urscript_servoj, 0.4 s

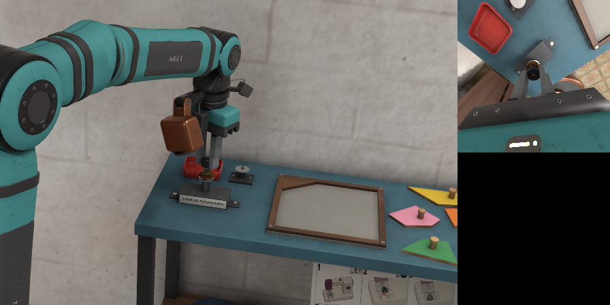R joints 39 3 102 0 76 -171, 540 -391 95, -1 -1 -100, -74 -67 1, 23. Camera -778 -137 787, 87 -20 -45, -18 -98 7
servoj([0.6815, 0.0461, 1.7733, -0.0081, 1.3204, -2.9828])
rq_move(201)

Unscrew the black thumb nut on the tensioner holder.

servoj([0.6864, 0.0460, 1.7739, 0.0030, 1.3192, -2.3966])
rq_move(175)
